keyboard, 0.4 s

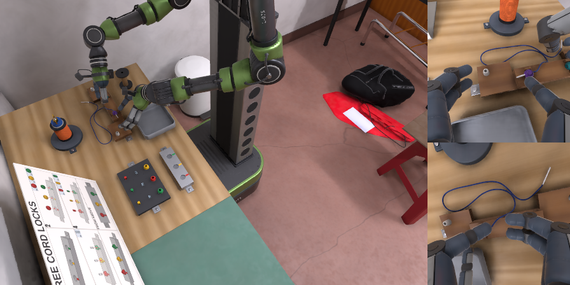R -426 943 832, -17 97 -20, -41 11 90, 18, tips 0 -18 130, 12 17 131, -12 17 131. L -335 944 753, -71 67 -23, -27 4 96, 80, tips 0 49 145, 12 -48 146, -12 -48 146. Base. Camera 1018, 0 83 56, 100 0 0

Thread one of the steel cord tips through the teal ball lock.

R> a25 r9 w7 i5 q25 j11 L> a3 w5
